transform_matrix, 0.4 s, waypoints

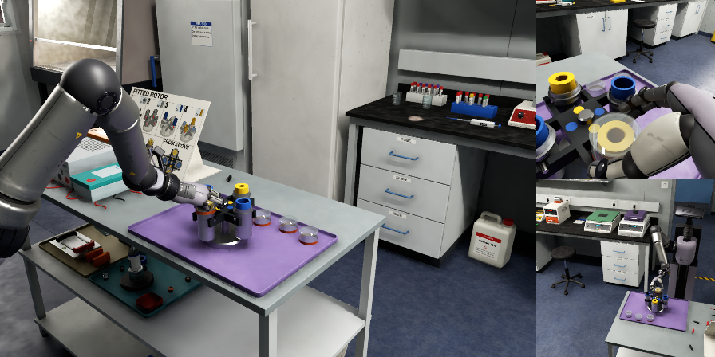R 545 -162 137, 63 32 -70, 45 -89 0, 60, tips 13 3 105, 20 75 106, 5 75 105, -8 35 52. Base. Camera -168 -946 627, 72 59 -38, 63 -77 0
matrix: 0.627 0.455 0.633 0.545 0.319 -0.891 0.324 -0.162 0.711 -0.001 -0.703 0.137; gripper: 0.060; thumb: 0.013 0.003 0.105; index: 0.020 0.075 0.106; middle: 0.005 0.075 0.105; ring: -0.008 0.035 0.052
base: 0.000 0.000 0.000

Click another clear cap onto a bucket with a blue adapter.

matrix: 0.627 0.455 0.633 0.544 0.319 -0.891 0.324 -0.161 0.711 -0.001 -0.703 0.190; gripper: 0.061; index: 0.019 0.076 0.106; middle: 0.005 0.076 0.105; ring: -0.008 0.034 0.055
